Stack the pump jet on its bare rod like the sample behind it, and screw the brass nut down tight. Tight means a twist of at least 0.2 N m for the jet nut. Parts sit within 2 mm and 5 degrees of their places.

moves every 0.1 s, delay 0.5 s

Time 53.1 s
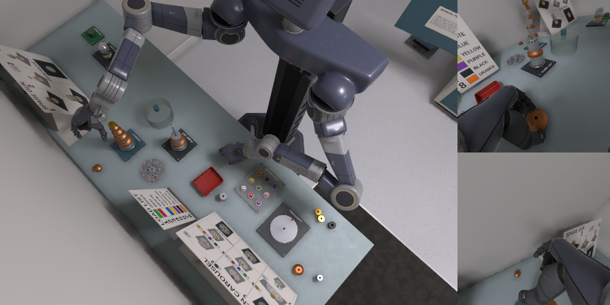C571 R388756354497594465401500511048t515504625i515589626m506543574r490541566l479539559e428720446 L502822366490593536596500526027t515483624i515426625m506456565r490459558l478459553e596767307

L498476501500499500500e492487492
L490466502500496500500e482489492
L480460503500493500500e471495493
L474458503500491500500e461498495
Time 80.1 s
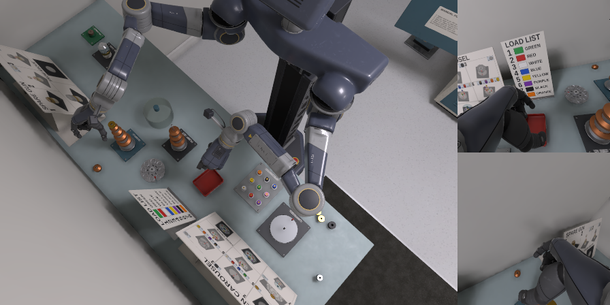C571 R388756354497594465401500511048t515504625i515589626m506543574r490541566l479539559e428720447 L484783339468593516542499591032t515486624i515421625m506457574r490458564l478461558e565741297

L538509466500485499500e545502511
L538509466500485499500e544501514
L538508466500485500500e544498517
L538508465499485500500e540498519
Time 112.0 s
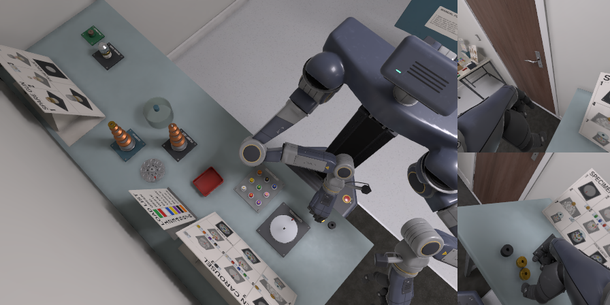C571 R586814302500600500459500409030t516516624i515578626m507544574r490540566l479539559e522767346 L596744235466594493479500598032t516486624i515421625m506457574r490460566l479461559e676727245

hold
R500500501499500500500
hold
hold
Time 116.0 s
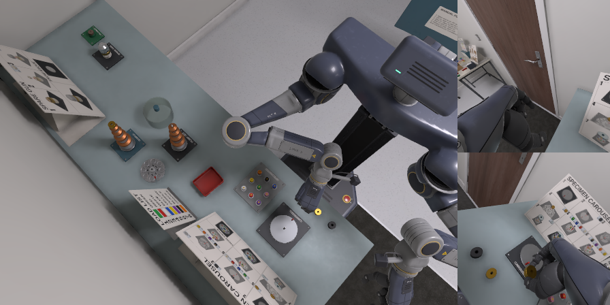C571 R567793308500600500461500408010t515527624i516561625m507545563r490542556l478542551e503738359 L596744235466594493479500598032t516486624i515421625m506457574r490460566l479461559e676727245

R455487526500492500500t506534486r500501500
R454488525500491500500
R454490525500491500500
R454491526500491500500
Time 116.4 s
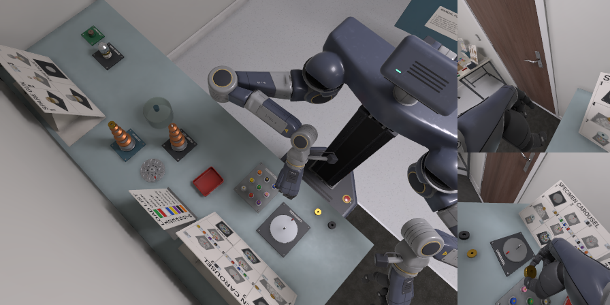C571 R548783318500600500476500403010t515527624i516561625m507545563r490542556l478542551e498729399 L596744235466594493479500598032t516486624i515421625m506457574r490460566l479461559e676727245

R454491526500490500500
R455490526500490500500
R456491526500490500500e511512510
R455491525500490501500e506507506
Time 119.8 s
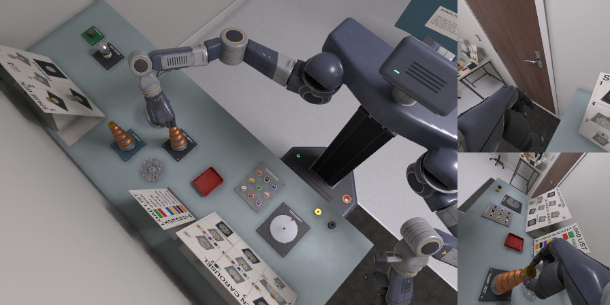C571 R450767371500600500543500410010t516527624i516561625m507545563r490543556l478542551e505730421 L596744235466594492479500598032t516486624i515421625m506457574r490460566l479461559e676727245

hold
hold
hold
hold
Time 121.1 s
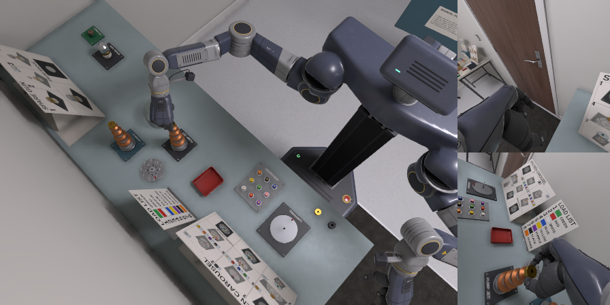C571 R451772372500600501486501401013t515526624i516565626m507545563r490543556l478542551e517733439 L596744236466594492479500598032t516486624i515421625m506457574r490460566l479461559e676727245

R502499501500538500500t501513497i502485495m500499506r500499505l500499504e496480493
R501500501500539500500t501517495i503480493m500500497r500500497l500501498e487501489
R501500501500543500500t501513496i502483494m500500497r500500497
R502499501500547500500t502511497i502486496m500500497r500500497l501501498
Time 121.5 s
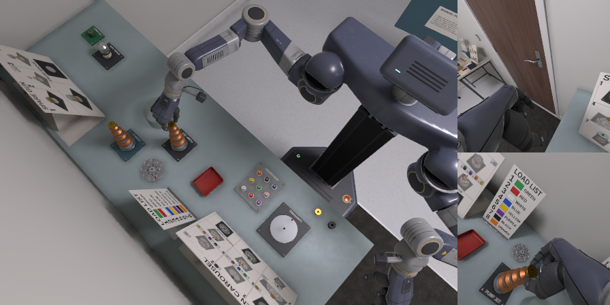C571 R450772372500600500426500433014t515526624i516565626m507545563r490543556l478542551e524723445 L596744235466594493479500598032t516486624i515421625m506457574r490460566l479461559e676727245

R502499501500548500500m500500497r500500497l501501498
R501499501500549500500t502512497i502485495l500501498
R501499500500549499500m500500497r500501497l500500498e473496457
R502500500500549499500t501511497i501487496m500500497l500500498
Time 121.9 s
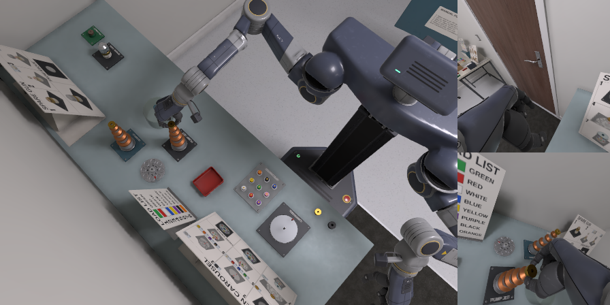C571 R450772372500600500401500486010t515528624i516563626m506543570r490541562l479540556e520718441 L596744235466594492479500598032t516486624i515421625m506457574r490460566l479461559e676727245

R502499500501548500500t501511498i502489497e479504457
R502500500501546499500t501510498m500501498r499501498l500501498e484501460
R502500500500530499500i502490497
R502499500500510500500t502507499i501492498m500502499
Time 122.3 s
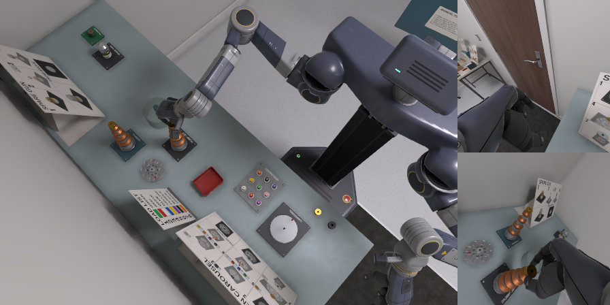C571 R450772372500600499418500557010t515528624i516563626m506543567r490541559l479541553e508716425 L596744235466594492479500598032t516486624i515421625m506457574r490460566l479461559e676727245

Rt502505499i500494498m500501500r500501500
Rt502504499i500495498m500500502r500500502l501499502
Rt501503499i500496499
R501500500500493500500t500501500i501498500m500500501r500499500l500500501
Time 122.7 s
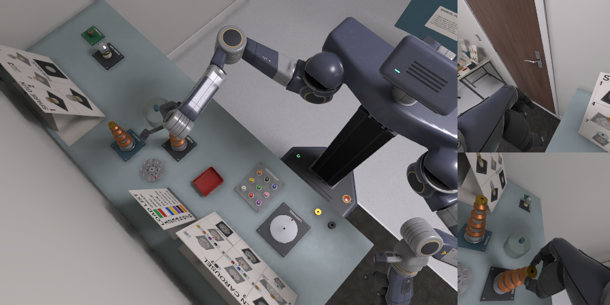C571 R450772372500600500473500596011t515528624i516563626m506544564r490542556l478541551e501717410 L596744235466594492479500598032t516486624i515421625m506457574r490460566l479461559e676727245

R501499501500484500500t499500500i501500500m500500498r500500498l500501499
R501499501500471500500t499498500i500501500r500500498
R500499501500458500500t500497500i500503500m500500499
R501499501499452500500t500496500i500504500
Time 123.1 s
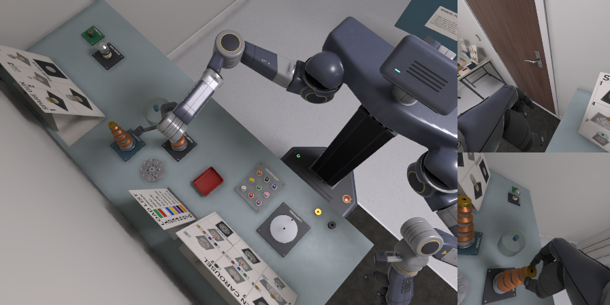C571 R450772372500600500476500597012t516527624i515563625m507544564r490542557l478541552e501717410 L596744236466594492479500598032t516486624i515421625m506457574r490460566l479461559e676727245

R501499501499451501500i500505500m500499505r500499502l501498502
R501500500499451501500t500499500m500500506r500499506l500499503
R501500500500451500500t500501500m500500506l501498505
R500499500500452500500i500500499m500500506l500499503e524514530
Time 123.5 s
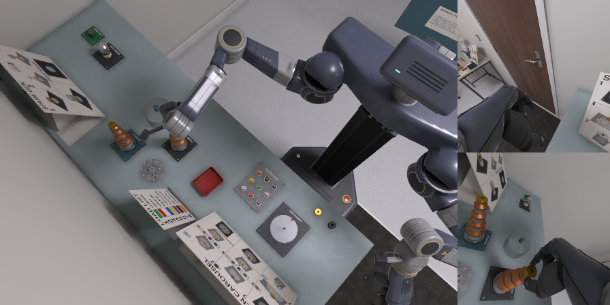C571 R450772372500600500445500584014t515526624i516565626m507544563r490542556l478542551e505715420 L596744235466594493479500598032t516486624i515421625m506457574r490460566l479461559e676727245

R500499500499454501500m500500505r500500502l500500502
R501499500498456501500m500500502r500500502l500500502
R501499501499458500500i499500500m500500502r500500502e509522509
R500499501499459500500r500500502
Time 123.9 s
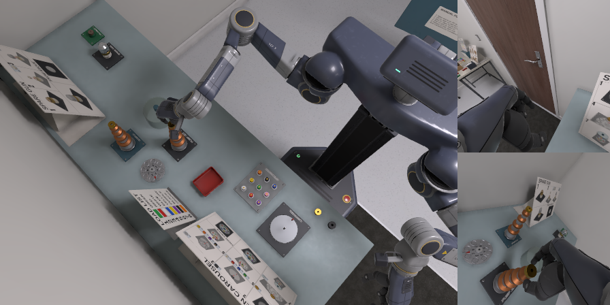C571 R450772372500600500403500523019t515523624i516570626m507544568r490541560l478540554e516720437 L596744236466594492479500598032t516486624i515421625m506457574r490460566l479461559e676727245

R500499500499458500500r500500502l500500502
R501499500500457500500e488519488
R502500500500454501500
R502500500500451501500r500499501e475505473
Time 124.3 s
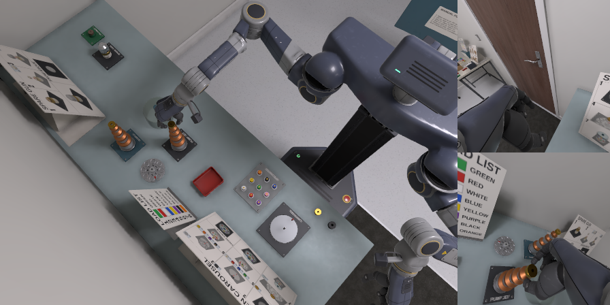C571 R451772372500600501411500455018t515524624i516570625m507544573r490541563l478540557e523728445 L596744235466594493479500598032t516486624i515421625m506457574r490460566l479461559e676727245

R501500500500450500500l501499501
R501498500500451501500e469488460
R502499500500451501500
R502499501501454501500
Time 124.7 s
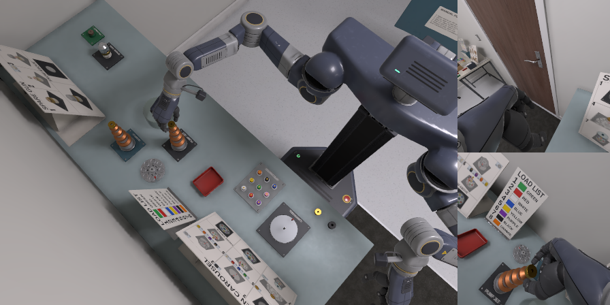C571 R450771372500600500456500410018t515524624i515570625m507543574r490541565l478540559e518737440 L596744235466594492479500598032t516486624i515421625m506457574r490460566l479461559e676727245

R502499500501471500500e484488465
R501498500501490500500
hold
hold
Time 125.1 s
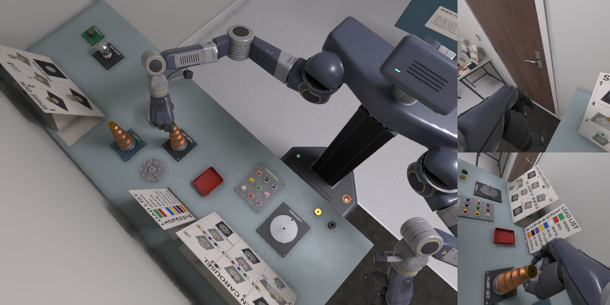C571 R450772372500600499530500405018t515524624i515570625m507543574r490540566l479539560e506734424 L596744235466594492479500598032t516486624i515421625m506457574r490460566l479461559e676727245

hold
R501500500
Rt499505500i500495500
hold
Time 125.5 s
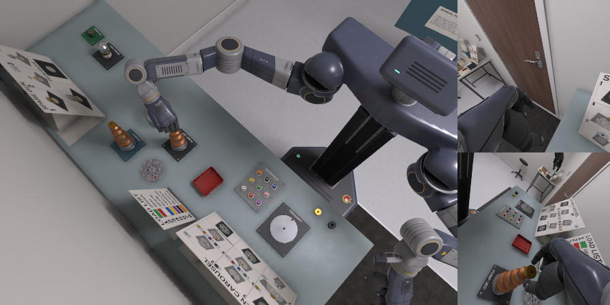C571 R451771371500600499561499421018t515524624i515570625m507543574r490540566l479539560e502731415 L596744235466594492479500598032t516486624i515421625m506457574r490460566l479461559e676727245

Rt500505500i500495500
Rt501504499i501497499
Rt502516495i503486495m500500498r500501498l500501498
Rt503525491i504477491m500500497r500500497l501500497
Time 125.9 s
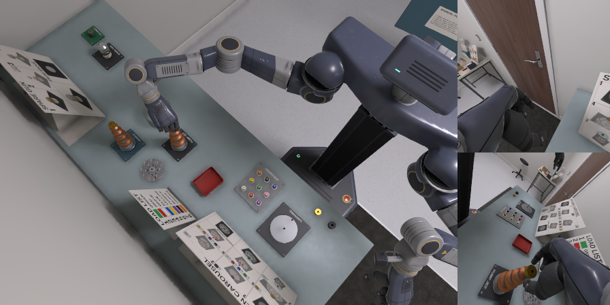C571 R451772372500600500561500421018t515524624i515570625m507543574r490540566l479539560e502731415 L596744235466594492479500598032t516486624i515421625m506457574r490460566l479461559e676727245

R501500500500512500500t503528489i504475490
R501499500500533500500t504529488i504474489m500500497r500500497l501500497
R502499500500547500500t504531487i504471487m500500497r500500497e527512549
R502499501500551500500t505533485i504469485m500500497l500500497
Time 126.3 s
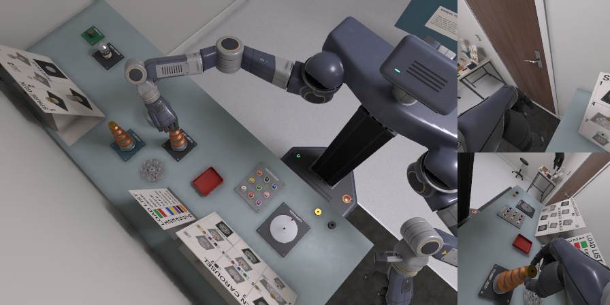C571 R450772372500600500561500421011t515528624i516565625m507544574r490540566l479539560e502731415 L596744236466594492479500598032t516486624i515421625m506457574r490460566l479461559e676727245

R501499500499551500500t504534484m500500497r500500497l500500498e529503539
R501499500499550500500t505534484i506468484m500500497l500500498
R501499500500547500500t504532486i505470486m500500497r500501497l500501498e524488525
R501499500500544500500t504530488i504472488m500500497l500501498
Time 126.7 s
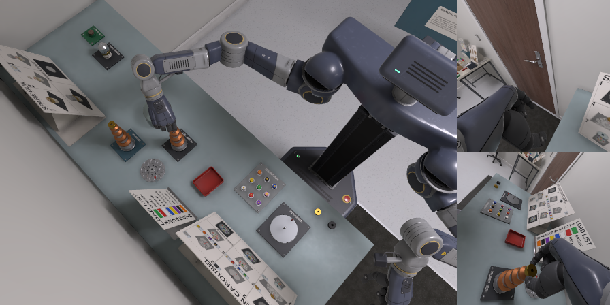C571 R450772372500600501522501402009t515530624i515564624m507544570r490540562l479539556e509734428 L596744236466594493479500598032t516486624i515421625m506457574r490460566l479461559e676727245

R501499500499542500500t504528489i504473489r500501498e511471509
R500500500499541500500t504527490i503475490m500501498l500501499
R501500500500540500500t505525490i503476490r499501499l500501499e497483496
R501500501500541500500t504523492i504479493e489503491
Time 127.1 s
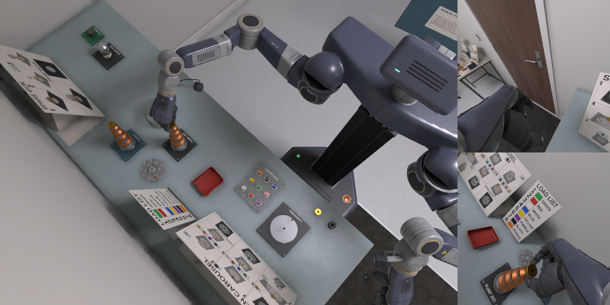C571 R450772372500600501449501414008t515530624i516564624m507544566r490540559l479540553e521733443 L596744236466594492479500598032t516486624i515421625m506457574r490460566l479461559e676727245

R500500501500545500500t504521493i504480493l500501499
R500500500500549500500t505525491i501476490r500501499
R500500501500551499500t505526490i502475490
R501501501500552499500i503477490r500502499e470489457
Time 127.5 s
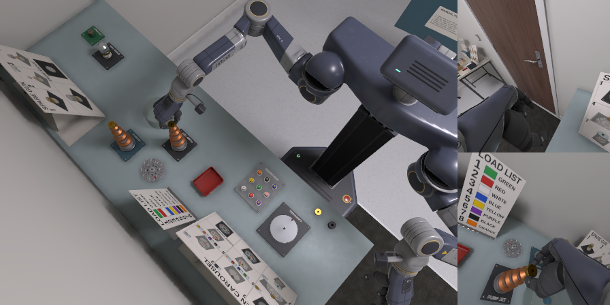C571 R450772372500600500408500460009t515530624i515564624m507544563r490541557l478541552e523722445 L596744235466594492479500598032t516486624i515421625m506457574r490460566l479461559e676727245

R501500501501553499500t503525491i504478492e472489454
R501500501501553499500t503524491i504479492e475495453
R501500502500552499500e479498454
R501500502500546499500e485497460
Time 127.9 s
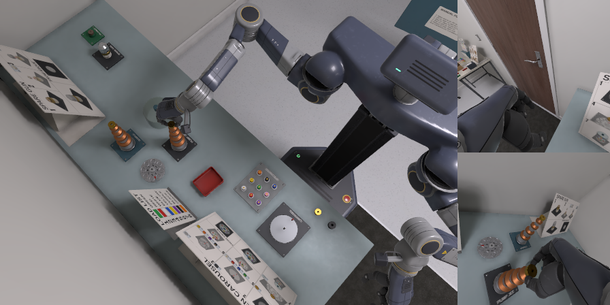C571 R450772372499600499402500521009t515529624i515564624m507545563r490542556l478542551e517721438 L596744236466594492479500598032t516486624i515421625m506457574r490460566l479461559e676727245

R501500501501526499500
Rt505525490i503478491
hold
hold
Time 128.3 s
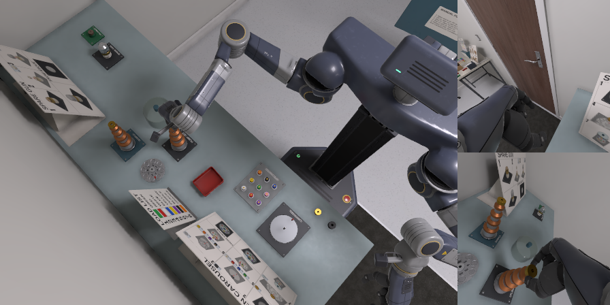C571 R450772372499600499455500589010t515529624i516563624m507545563r490543556l478542551e503717415 L596744235466594493479500598032t516486624i515421625m506457574r490460566l479461559e676727245

R501500502500493499500t503517495i503485495
R501500501500483499500t500504499i501497499e504502513
R500500502499469499500t499499500i500501500
R500500501499457499500t498498500i499502500
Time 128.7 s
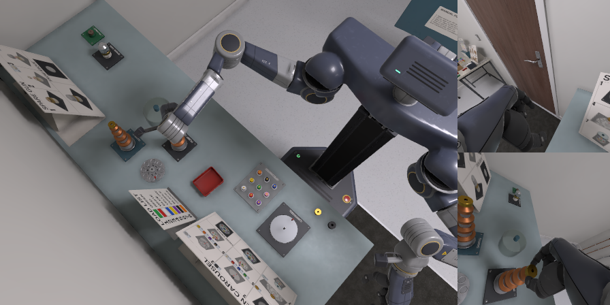C571 R450772372499600500476499597010t515529624i515563624m507545563r490543556l478542551e501717410 L596744235466594492479500598032t516486624i515421625m506457574r490460566l479461559e676727245

R501500501500452500500t499497500i500503500
R502500501500450500500
R501500501500450500500t499499500i500501500e526507540
R501499500500451500500t499499500m500500501
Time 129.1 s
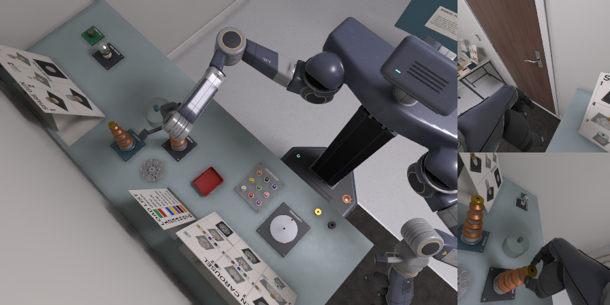C571 R450772372499600500451500587012t516528624i515564624m507545563r490543556l478542551e504717416 L596744235466594493479500598032t516486624i515421625m506457574r490460566l479461559e676727245

R502499500499452499500m500499503r500499502l500499501
R501500500499454499500t500499500i500501500m500499505r500498503l500498504e521519525
R500500500499456500500i500502501m500499507r500497504l500499503
R501499500499457501500m500500506r500499506l501499505
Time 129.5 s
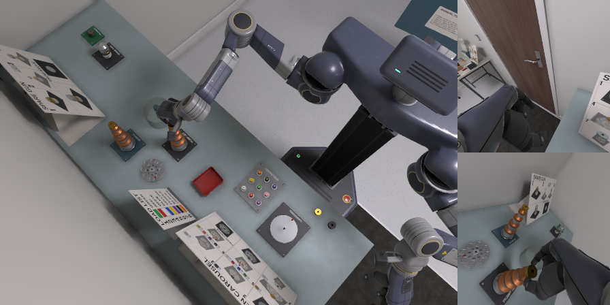C571 R450772372499600501405499531016t515525624i515567624m507545563r490543556l478542551e513718434 L596744236466594493479500598032t516486624i515421625m506457574r490460566l479461559e676727245

R501499500499458500500m499500505r500500504
R501499500499458500500i500501500r500500504l500500503e495521495
R501499500499457500500m500500502l500500502
R501499500500454501500m500500502r500500502
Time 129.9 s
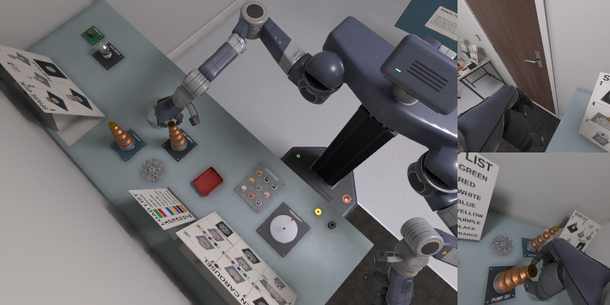C571 R450772372500600501408501462016t515524624i515568625m507543568r490541559l478540554e522726444 L596744236466594492479500598032t516486624i515421625m506457574r490460566l479461559e676727245

R502500500500451501500r500500502e474506472
R502500500500450500500l501500501
R501498500500450500500e469486458
R501498500500450501500
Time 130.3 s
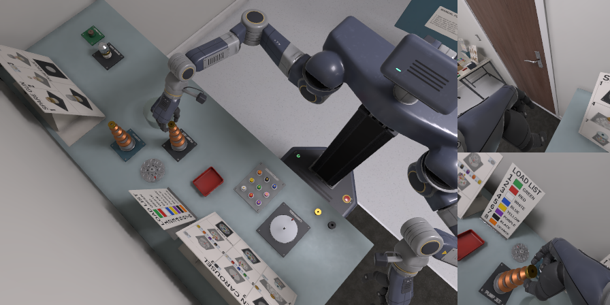C571 R450772372500600500450500414018t515524624i515570625m506543573r490541564l478540557e520735443 L596744235466594492479500598032t516486624i515421625m506457574r490460566l479461559e676727245

R502498501500456501500l500499501
R503499500501474500500
hold
hold
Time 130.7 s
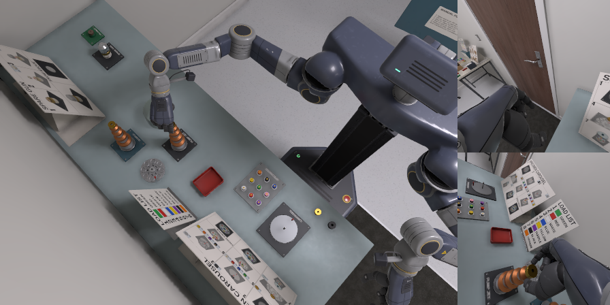C571 R450772372500600500523499403018t515524624i515570625m506543574r490541566l479540559e508735428 L596744236466594492479500598032t516486624i515421625m506457574r490460566l479461559e676727245

hold
hold
hold
R500500500
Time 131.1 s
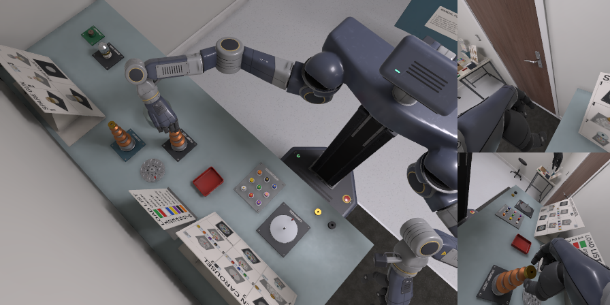C571 R451772371500600499561499421018t515524624i515570625m506543574r490541566l478539560e502731415 L596744235466594493479500598032t516486624i515421625m506457574r490460566l479461559e676727245

R500500500
hold
hold
Rt500504500i500495500
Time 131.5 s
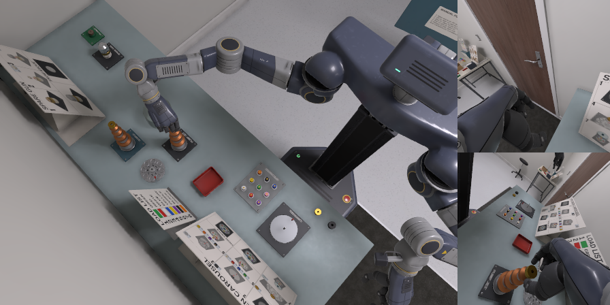C571 R451772372500600500561500420018t515524624i515570625m506543574r490541566l478539560e502731415 L596744236466594492479500598032t516486624i515421625m506457574r490460566l479461559e676727245

hold
Rt500504500i500495500
R502499501t500501500i500496500
Rt501510498i501490497m500500499r500500499l501500499
Rt503525491i504475490m500500497r500500497l501500498
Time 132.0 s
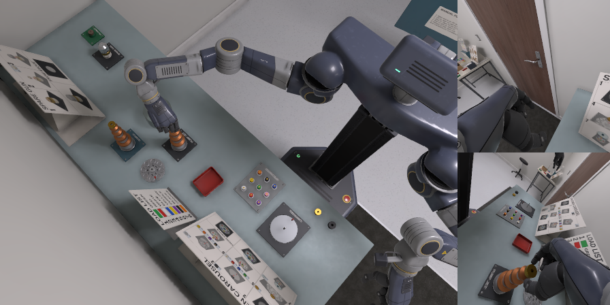C571 R450772372500600500561500420017t515524624i515570625m506543574r490541566l478539560e502731415 L596744236466594492479500598032t516486624i515421625m506457574r490460566l479461559e676727245

R501499500500504500500t505538482i507464481l501500497
R501499500500523500500t505536484i507466483m500500497r500500497e513504527
R502499501500543500500t504536484i507466483m500500497r500500497l501500497
R502498501500551500500t504535485i506467484m500500497
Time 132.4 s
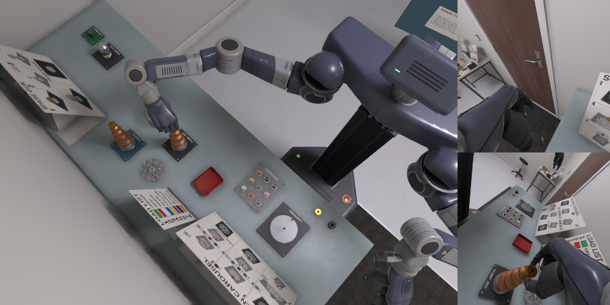C571 R450772372500600500561500420012t515527624i515565625m506543574r490541566l479539559e502731415 L596744235466594492479500598032t516486624i515421625m506457574r490460566l479461559e676727245

R501499501500551500500t505532487i506470486m500500497r500500497l500500498e531505543
R500499501499550501500t506527489i504474489m500500497r500500497l500500498
R500499501500549501500t506521493i503480493m500500497l500500498
R501499500500546500500t506518494i501483494m500500497r500501497l500501498e520482520
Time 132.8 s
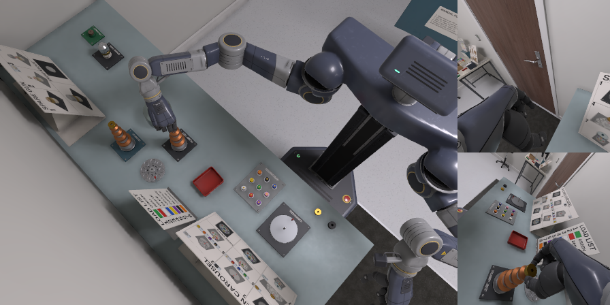C571 R450772372500600501530501405008t514529624i515563625m506543570r490540562l479539556e507734426 L596744235466594493479500598032t516486624i515421625m506457574r490460566l479461559e676727245

R502499500499543500500t508519494i498481493m500500497
R501499501500541501500t508520494i501481493m500501498l500501499
R501499500500540500500t506519494i502482494r500501499l500501499
R501500500500540500500t505518495i503483495m500501499e491492491
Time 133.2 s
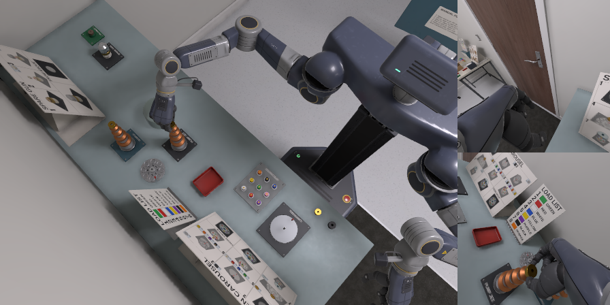C571 R450772372500600501455501410008t511530623i520563625m506543566r490540559l479539553e520734442 L596744236466594492479500598032t516486624i515421625m506457574r490460566l479461559e676727245

R501500500500544500500i502484495m500501499r499501499l500501499e484503486
R501500500500548500500t504517495r499501499l500501499
R501500500501550500500t503515495i502485495
R500500500501551499500t503514496i502486496r500501499e470487460
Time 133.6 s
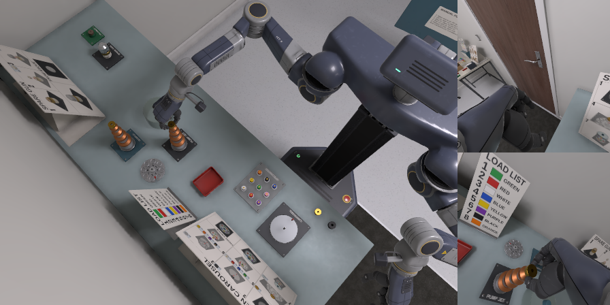C571 R450772372500600500411500455010t515529624i515563625m506544563r490541557l478540552e524722445 L596744236466594492479500598032t516486624i515421625m506457574r490460566l479461559e676727245

R500500500501552499500t503515496e471486455
R501499501501552499500t504519494i503484494r500501500
R501500501501552499500t504520494i503483494e477498453
R501500501501551499500e482495454
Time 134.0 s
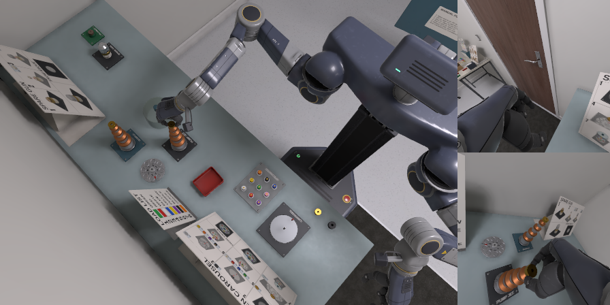C571 R450772372500600499403500523010t515529624i515563625m507545563r490542556l478542551e515721436 L596744236466594492479500598032t516486624i515421625m506457574r490460566l479461559e676727245

R501499500501535500500t504523492i503481493
Rt504524492
R501500501500503499500
Rt505522493
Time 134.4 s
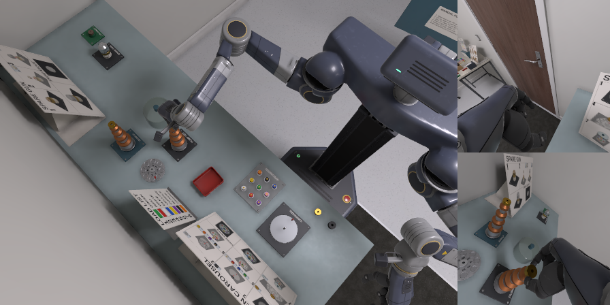C571 R450772372500600499448501585011t515528624i516562625m507545562r490543556l478542551e504718417 L596744235466594492479500598032t516486624i515421625m506457574r490460566l479461559e676727245

Rt504519494i502484494
R500500500500493500500t502508498i501493498
R500500500500485500500t499500500i500501500
R500499501500472500500t499498500i500501500
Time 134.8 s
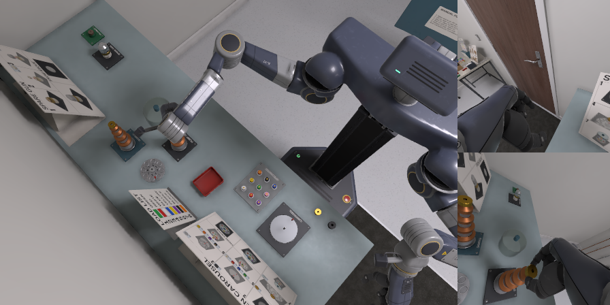C571 R450772372499600500477500597010t514528624i516563625m507545562r490543556l478542551e501717410 L596744235466594492479500598032t516486624i515421625m506457574r490460566l479461559e676727245

R500500501500459500500t499497500i500502500
R501500501500452500500t499497500i500502500
R501499501500451500500
R501499500500451500500i500502500m500500501
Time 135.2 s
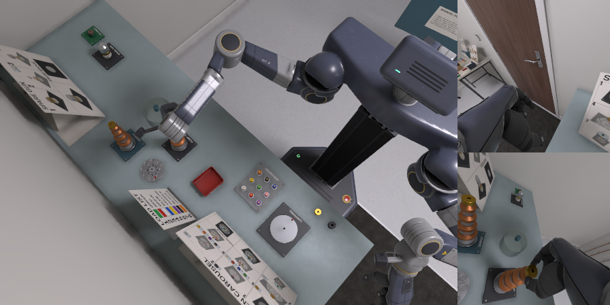C571 R450772372500600500466500594012t515528624i515564625m507545562r490543556l478542551e502717412 L596744235466594492479500598032t516486624i515421625m506457574r490460566l479461559e676727245

R501499500499450500500t500499500i500502500m500499505r500500503l500499501e527511538
R501499500499452500500t501500500i500502500m500498507r500497506l501498505
R501499500499454501500i500502500m500498508r500498504l500499504e522518526
R501499500499456501500m500498504r500498506l501499506
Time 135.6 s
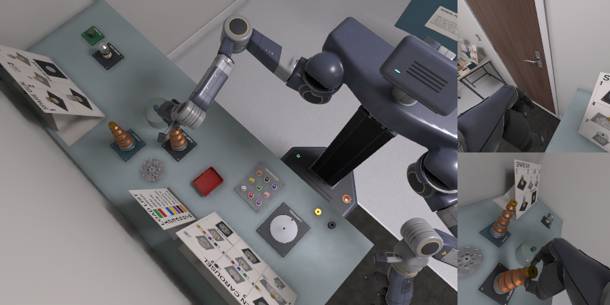C571 R450772372500600500414500551016t514524624i515567625m507545562r490543556l478542551e510717428 L596744235466594493479500598032t516486624i515421625m506457574r490460566l479461559e676727245

R501499501499458500500m500499503r500499505
R501500501499459500500m500500502l501499504
R501499500499458500500m500502503r500500502l500500502e496523496
R501499500500457500500m500501502r500500501
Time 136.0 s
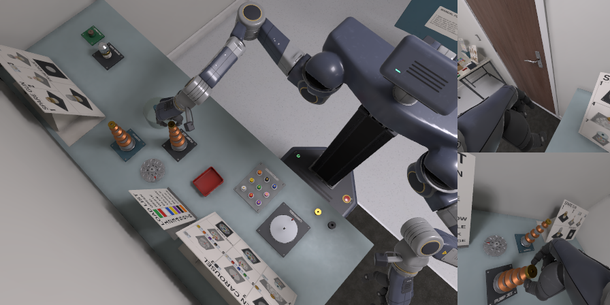C571 R450772372500600501402500480017t514524624i515569625m507543569r490541561l478540554e521723443 L596744235466594493479500598032t516486624i515421625m506457574r490460566l479461559e676727245

R501500500500454501500l500500501
R501500500500451501500m500500501e476507474
R501499500500450501500
R502499500500451500500e470488461
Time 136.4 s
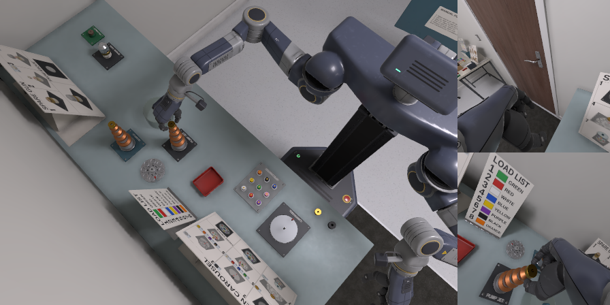C571 R450772372500600500433500425017t515524624i515570625m507542572r490540565l479539559e522733444 L596744236466594493479500598032t516486624i515421625m506457574r490460566l479461559e676727245

R502499500501451500500
R501498500501453501500
R502499500500469501500
R502499500
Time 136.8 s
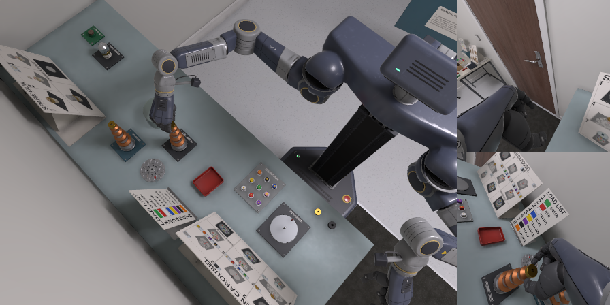C571 R450772372500600500500500400017t515524624i515570625m507543574r490540566l478539560e512737434 L596744236466594492479500598032t516486624i515421625m506457574r490460566l479461559e676727245

R502499502501498500500
hold
hold
Rt501503500i500498500
